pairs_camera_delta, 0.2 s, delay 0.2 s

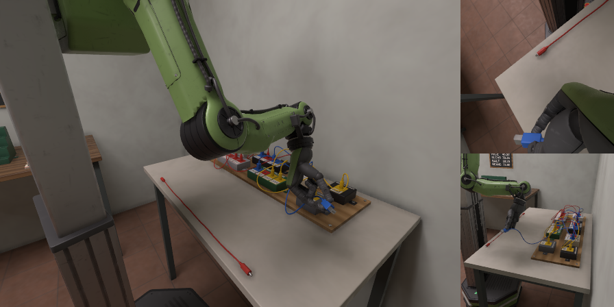R 218 111 500, 60 66 -46, -57 75 33, 1, tips 13 37 123, 17 61 126, 7 46 63, -10 38 59. Base. Camera 1258, -2 -93 -36

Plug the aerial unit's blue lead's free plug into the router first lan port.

position x=+39 y=-106 z=-45 rotation rx=+7.8 ry=+15.9 rz=-22.4 grip=-1 thumb thumb_x=+6 thumb_y=+32 thumb_z=-16 index index_x=+4 index_y=-30 index_z=-15 middle middle_x=+0 middle_y=-1 middle_z=+1 ring ring_x=+0 ring_y=+0 ring_z=+0 | base forward=+0 left=+0 turn_left=+0.0
